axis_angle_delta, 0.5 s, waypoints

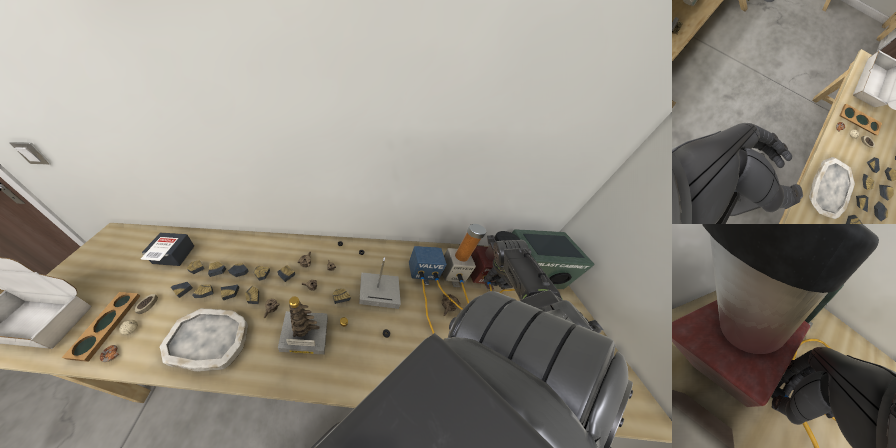R 153 -742 892, 30 13 -94, -62 -73 -30, 7, tips 12 33 103, 21 54 106, 5 52 106, -9 36 47, -19 35 42. L 364 362 1234, 54 -62 -57, 10 -62 78, 30, tips 12 -18 104, 20 -60 105, 5 -61 105, -8 -34 55, -18 -33 50. Base. Head -36 43. Camera 109 -48 1577, 59 -43 -68, -59 -80 0

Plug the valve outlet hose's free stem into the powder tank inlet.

right position: 1.3 -0.5 0.4; rotation: -0.45 -0.71 0.54 1.5; gripper: 0.0; thumb: 0.7 3.5 -2.3; index: -0.5 -2.4 -1.0; middle: -0.1 -2.1 -1.1; ring: 0.0 0.0 0.0; little: 0.0 0.0 0.0
left position: 0.3 -0.1 -0.1; rotation: 0.02 1.00 0.02 0.2; gripper: 3.0; thumb: 0.0 0.1 0.0; middle: 0.0 0.0 0.0; ring: 0.0 0.0 0.0; little: 0.0 0.0 -0.1
base: 0.0 0.0 0.0
